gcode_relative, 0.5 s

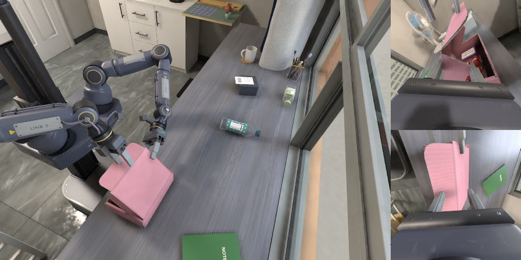R 487 -166 224, 38 1 -93, 93 0 38, 55. L 514 -69 137, 21 -95 -22, -73 0 -68, 60. Base. Camera 873 -464 891, -24 62 -75, 91 40 4

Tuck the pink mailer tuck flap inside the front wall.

T1 G91 G1 X13.5 Y0.3 Z-40.1 A0.0 B0.0 C0.0 S55.0
T2 G91 G1 X0.0 Y0.0 Z0.0 A0.0 B0.0 C0.0 S56.4
